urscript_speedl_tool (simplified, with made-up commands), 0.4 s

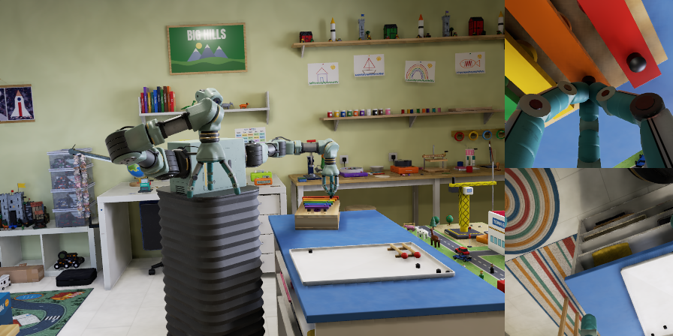R -134 225 1444, 0 100 0, 77 0 64, 142, tips 0 -82 147, 71 41 147, -71 41 147. L 394 422 2447, 0 100 0, 29 0 96, 0, tips 0 7 147, 6 -3 147, -6 -3 148. Base. Camera 557, -1 11 99, 100 5 0

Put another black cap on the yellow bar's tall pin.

right: speedl(in_tool([0.000, -0.001, 0.000, 0.00, 0.00, 0.00]), a=5)
right: rq_move(0)
right: set_thumb([0.000, 0.000, 0.000])
right: set_index([0.000, 0.000, 0.000])
right: set_middle([0.000, 0.000, 0.000])
left: speedl(in_tool([-0.002, -0.001, -0.031, 0.00, 0.00, 0.00]), a=5)
left: rq_move(255)
left: set_thumb([0.000, -0.009, -0.005])
left: set_index([-0.010, 0.005, -0.007])
left: set_middle([0.014, 0.008, -0.012])
set_base([0.000, 0.000, 0.000])
